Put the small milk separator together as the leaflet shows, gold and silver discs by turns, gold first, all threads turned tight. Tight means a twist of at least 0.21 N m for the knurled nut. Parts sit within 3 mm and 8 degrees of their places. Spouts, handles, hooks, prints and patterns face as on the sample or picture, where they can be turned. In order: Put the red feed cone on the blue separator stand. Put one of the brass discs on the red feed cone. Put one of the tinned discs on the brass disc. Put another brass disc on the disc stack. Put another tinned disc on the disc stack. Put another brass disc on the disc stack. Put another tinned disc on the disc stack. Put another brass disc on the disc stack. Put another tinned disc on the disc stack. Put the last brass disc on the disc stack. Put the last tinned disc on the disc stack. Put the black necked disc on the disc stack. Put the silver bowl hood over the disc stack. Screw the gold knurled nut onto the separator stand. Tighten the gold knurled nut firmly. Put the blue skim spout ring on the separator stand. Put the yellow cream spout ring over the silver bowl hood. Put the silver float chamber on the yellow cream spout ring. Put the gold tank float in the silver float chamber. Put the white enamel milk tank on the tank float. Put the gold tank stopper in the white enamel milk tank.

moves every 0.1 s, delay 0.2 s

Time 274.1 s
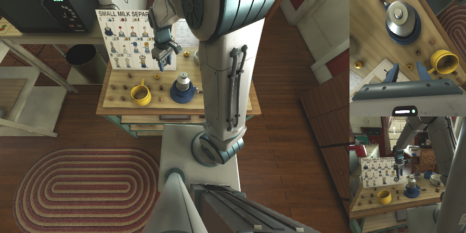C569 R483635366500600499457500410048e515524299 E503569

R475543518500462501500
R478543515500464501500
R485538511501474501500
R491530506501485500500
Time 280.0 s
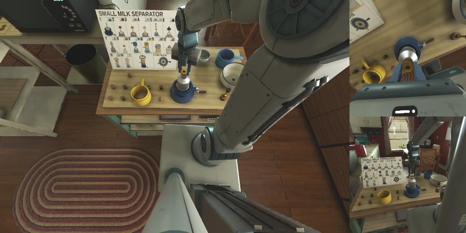C569 R512620347500600500582500443030e537514277 E503569

R500501501500562500500
R499501501501562500500
R499501501501561500500
R499501501501561500500
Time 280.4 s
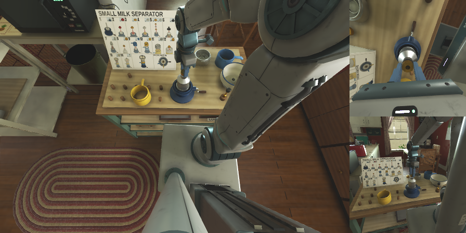C569 R512620347500600500508500400030e537514277 E503569

R499501502501562500500
R500501502501562500500
R500501502501561500500
R501501501501561500500
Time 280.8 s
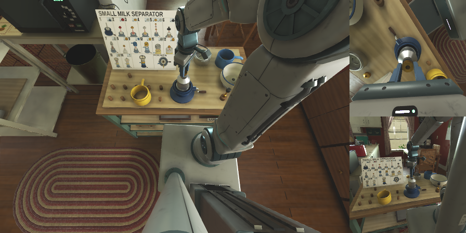C569 R511620347500600500428500430030e536514277 E503569

R501501501500561500500
R501501501500562500500
R501501501500562499500
R501500501501562499500
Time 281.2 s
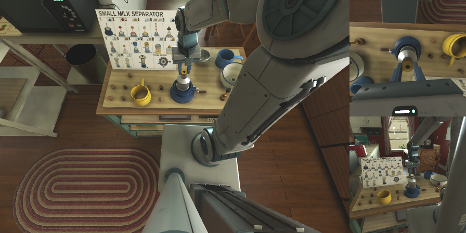C569 R512620347499600500401499511029e536514277 E503569

R500500501501561500500
R500500501501561500500
R500500501501561500500
R500500501501561500500
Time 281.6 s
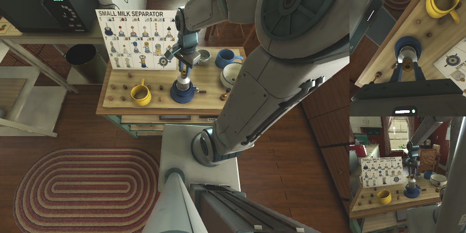C569 R512621347500600500445500584029e536514277 E503569

R500500501501561500500
R500500501501562500500
R500500501501562500500
R500500501501550500500
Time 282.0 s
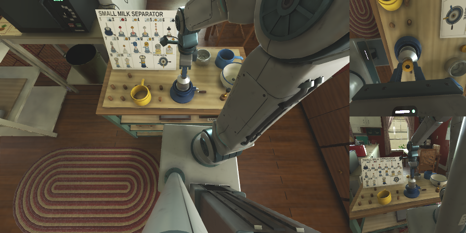C569 R512621347500600500529500596029e535514277 E503569

R500500502501528500500
R500500502500512499500
R500500502500506499500
R500500502501506500500
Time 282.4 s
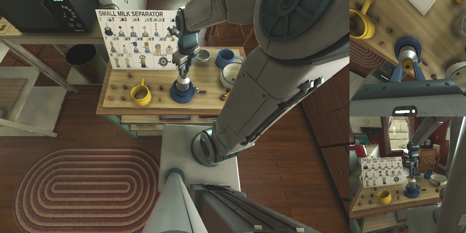C569 R512621347500600500577501564029e535514277 E503569

R500500502501505500500
R501500502501505500500
R501500502501505500500
R500500502501506500500
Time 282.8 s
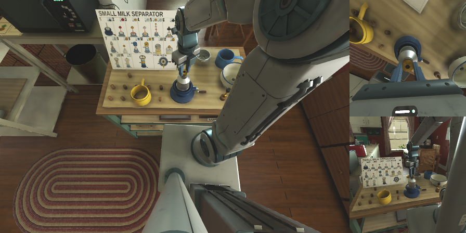C569 R512621347500600499582500557029e535514277 E503569

R500500502501506500500
R500500502501505500500
R500500502501505500500
R500500502500505500500
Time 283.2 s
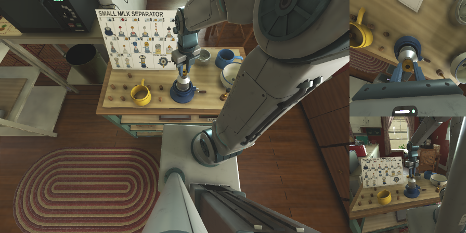C569 R512621347500600500587500550029e535514277 E503569

R501500502500505500500e494500499
R501500502501505500500e492499497
R500500501501506500500
R501501501500506500500e489501498
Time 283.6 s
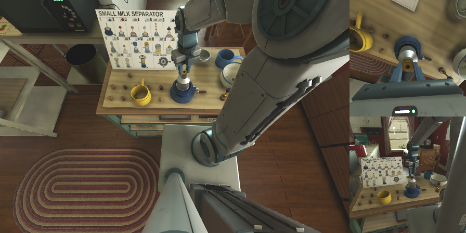C569 R512621347500600499590500543029e534514277 E503569

R501501501500506500500e485501497
R501500501501505500500e483501495
R501501501500506500500
R501501501500506500500e485502497
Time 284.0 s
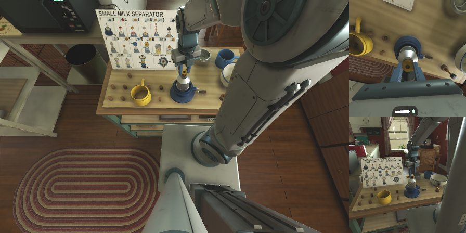C569 R512621347500600499594501535029e529514275 E503569

R501501501500508500500e481503495
R501501501501513499500e467506492
R501501501500519499500e455510491
R501500501500523499500e447514490
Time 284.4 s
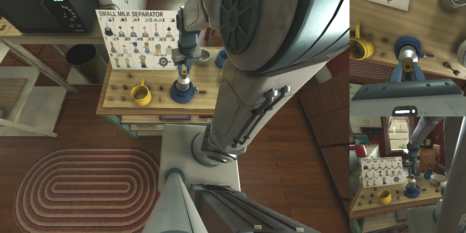C569 R512621347499600499597501525029e521515273 E503569

R501500501501523499500e443519491
R501500501501522499500e442523493
R501499501501515499500e460519496
hold
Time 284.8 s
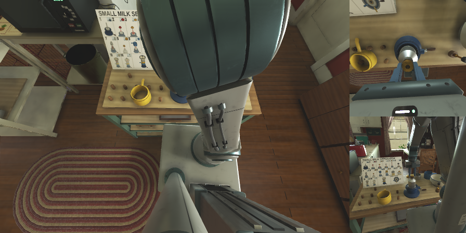C569 R512621347499600500600501493029e499522270 E503569

hold
hold
R501500501500499500510
hold
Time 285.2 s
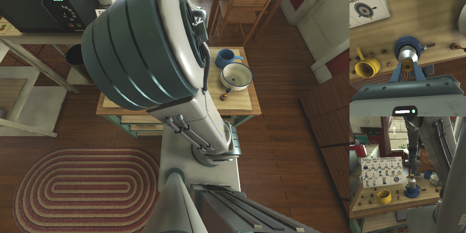C569 R512621347500600500599500484029e495524269 E503569

hold
hold
R500500500500489500500e494503499
R500500500500466500500e495503499
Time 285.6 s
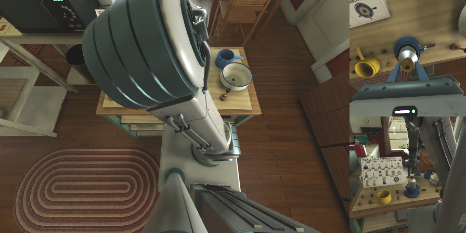C569 R512621347500600500599500484039e495524270 E503569

R499500500500446500500
R500500500500438500500
R502500500500438501500
R501500500500438501500
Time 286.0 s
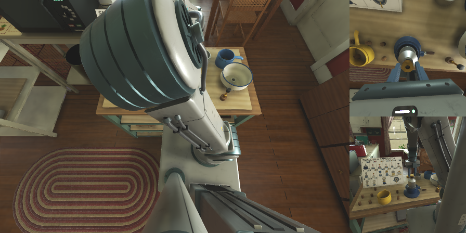C569 R512621347500600500588500548039e501521270 E503569

R499499500500437500500
R500499500500438500500
R500500500500438500500
R500500500500438501500
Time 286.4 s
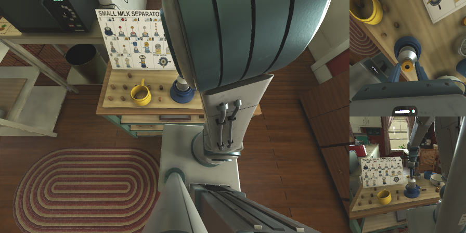C569 R512621347500600500528500596039e517516272 E503569

R500499500499438501500
R500499500499438500500
R500500500500438500500
R500500500500438500500
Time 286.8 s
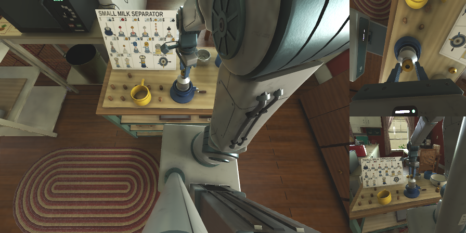C569 R512620347500600500434500575039e525514274 E503569

R501500500500438500500
R500500500500437500500
R500500500500437501500
R500500500499438501500
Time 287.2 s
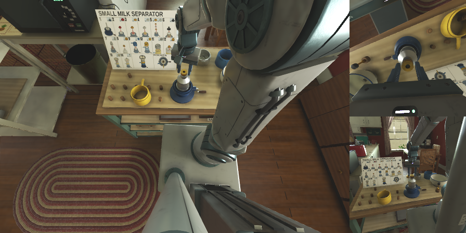C569 R512620347500600500400500507039e528514274 E503569

R500500500499438500500e499500501
R500500500500438500500
R500500500500437500500
R501500500500438500500
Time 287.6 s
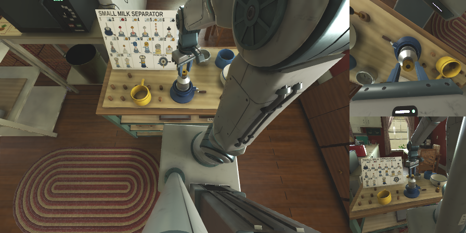C569 R512620347500600500441500419039e529514275 E503569

R500500500500438500500
R500499500500437500500
R500499500500437501500
R500500500500438501500
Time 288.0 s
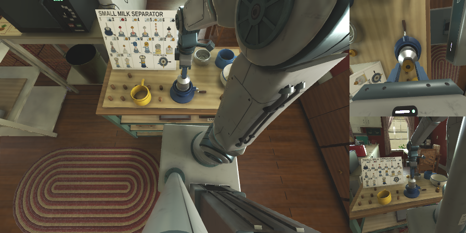C569 R512621347500600500515500401039e530514275 E503569

R500500500500438500500
R500500500500437500500
R500499500500449500500
R501500500500473500500
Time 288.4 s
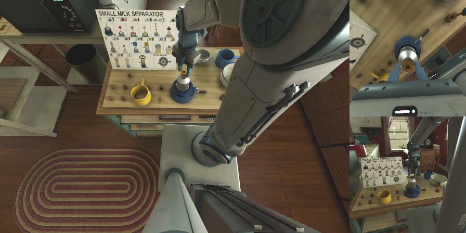C569 R512620347500600500587500451039e531514276 E503569

R500500500500503500489
R500500500500534500500e495500500
R500500500500554500500
R500500500500561500500
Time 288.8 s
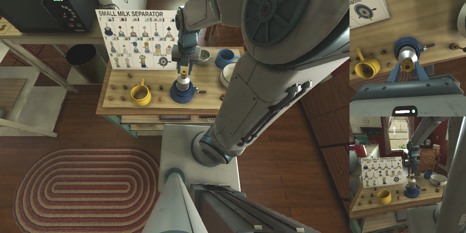C569 R512620347500600500593500464030e531514275 E503569

R500500500500562500500
R500500500500563500500
R500500500500563499500
R500500501500563499500
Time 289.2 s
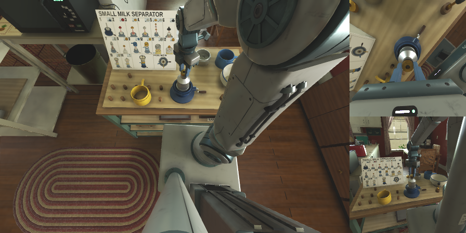C569 R512621347500600500542500409030e530514275 E503569

R500500501500562500500
R500500501501562500500e495500498
R500500501501563500500
R500500501500563499500
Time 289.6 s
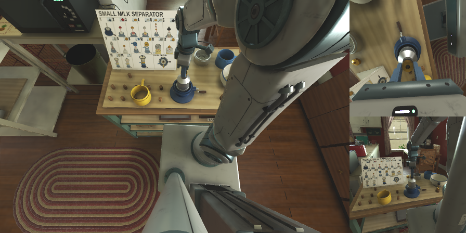C569 R512621347500600500445500416029e529514275 E503569

R500500501500563500500
R500500501500563500500
R500500501501563500500
R501500501500562499500e493501498
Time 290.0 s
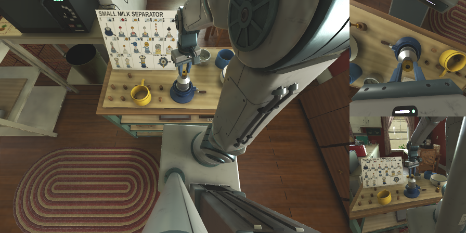C569 R512621347500600500402500480029e528514275 E503569

R501500501500562500500
R501500501501563500500
R501500501501563499500e490501497
R501500501500563499500
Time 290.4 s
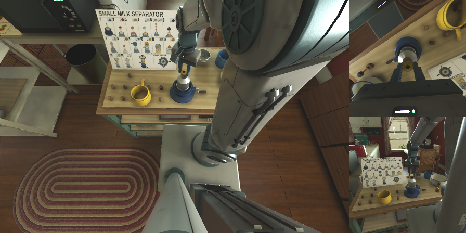C569 R512621347499600500431500572029e525514274 E503569

R501500501500562499500
R501500501500562500500e482504496
R501500501500563500500
R501500501501563499500
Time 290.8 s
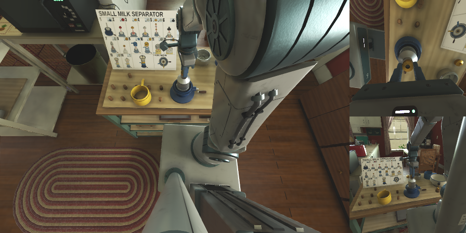C569 R512621347500600500513501599029e519515273 E503569

R501500501500563499500
R501500500500563499500
R501500500500563499500
R501500500501562499500
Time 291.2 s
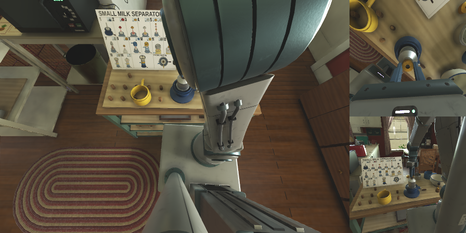C569 R512621347499600499580501560029e506519271 E503569

R501500501500551499500
R501500501500528499500
hold
hold
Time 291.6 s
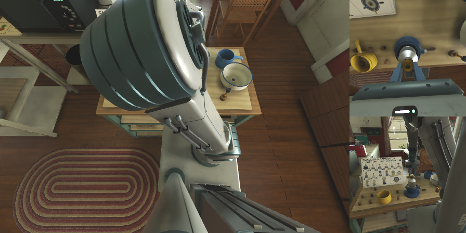C569 R512621347499600500599501487029e491526270 E503569

R501500500500499500510
hold
hold
R500500500
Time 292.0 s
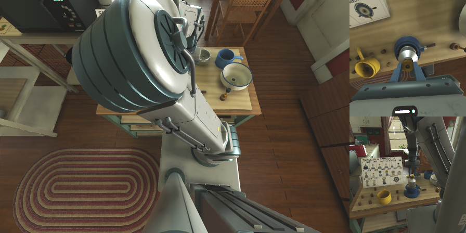C569 R512621347499600500599501484039e491526270 E503569

R500500500500497500500e497501499
R500500500500478500500e500499499
R500500500500454500500
R500500500500441500500
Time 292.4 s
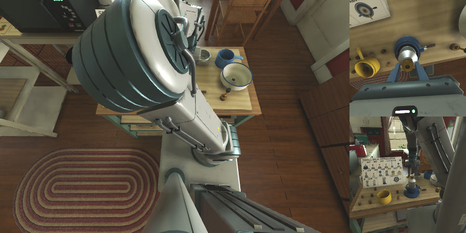C569 R512621347500600500600500496039e491527269 E503569

R501500500500438501500
R500500500500438501500e549480505
R500500500500438500500
R501500500500438500500
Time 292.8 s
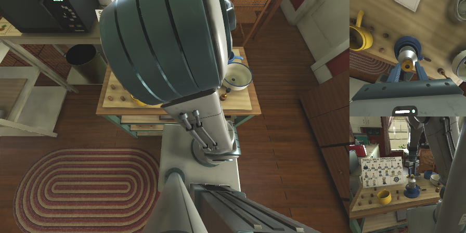C569 R512621347500600500575500566039e508519271 E503569

R500500500500437500500
R500500501500438501500
R500499500500438501500
R500500500500438500500
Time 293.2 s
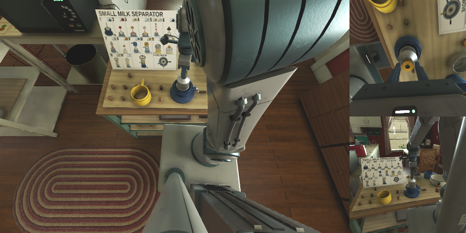C569 R512621347500600500495500600039e521515273 E503569

R500500500500438500500
R500500500499438500500
R500500500499438500500
R500500500500438501500
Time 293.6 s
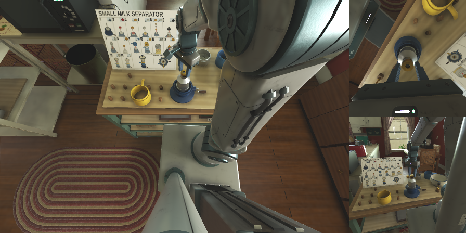C569 R512621347500600500419500559039e526514274 E503569

R500500500500437501500
R500499500500437500500e501500500
R500500500500438500500
R500500500500438500500
